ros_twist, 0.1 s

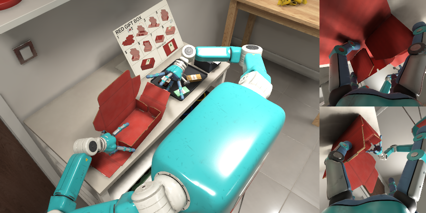R 399 -191 1024, -4 92 -38, -18 37 91, 124, tips 0 -65 123, 98 0 107, 0 73 123, -99 0 106. L 407 97 924, 3 -72 -69, 100 4 0, 126, tips 0 93 110, 44 0 122, 0 -77 122, -84 0 117. Base. Camera -148 447 1901, 43 -48 -76, -76 -65 -2

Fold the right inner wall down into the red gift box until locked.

right_twist: {linear: {x: -0.013, y: 0.111, z: 0.062}, angular: {x: -0.24, y: -0.11, z: -0.03}}
right_gripper: {position: 0.124}
right_thumb: {thumb_x: 0.000, thumb_y: 0.000, thumb_z: 0.000}
right_index: {index_x: 0.000, index_y: 0.000, index_z: 0.000}
right_middle: {middle_x: 0.000, middle_y: 0.000, middle_z: 0.000}
right_ring: {ring_x: 0.000, ring_y: 0.000, ring_z: 0.000}
left_twist: {linear: {x: 0.000, y: 0.000, z: 0.000}, angular: {x: 0.00, y: 0.00, z: 0.00}}
left_gripper: {position: 0.126}
left_thumb: {thumb_x: 0.000, thumb_y: 0.000, thumb_z: 0.000}
left_index: {index_x: 0.000, index_y: 0.000, index_z: 0.000}
left_middle: {middle_x: 0.000, middle_y: 0.000, middle_z: 0.000}
left_ring: {ring_x: 0.000, ring_y: 0.000, ring_z: 0.000}
cmd_vel: {linear: {x: 0.000, y: 0.000}, angular: {z: 0.00}}
